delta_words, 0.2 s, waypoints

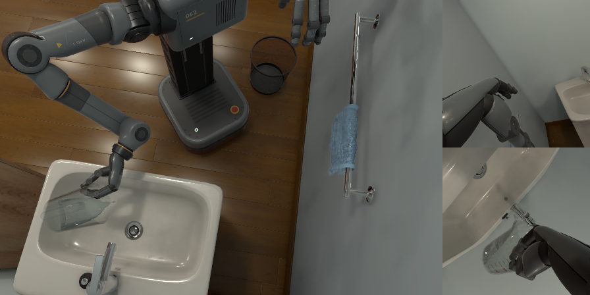R -387 1000 163, -92 0 -38, 38 10 -92, 0, tips 17 37 123, 24 52 124, 6 51 123, -13 55 121. L 150 587 439, -5 96 -28, -21 27 94, 96, tips 17 13 122, 29 -106 123, 6 -107 125, -18 -107 121. Camera 1263, 1 96 28, 100 -1 0

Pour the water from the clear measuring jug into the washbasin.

R right 4 up 7 tipnear 1 cw 2 tipleft 6t504531485i499485492m500494496r501493497 L right 0
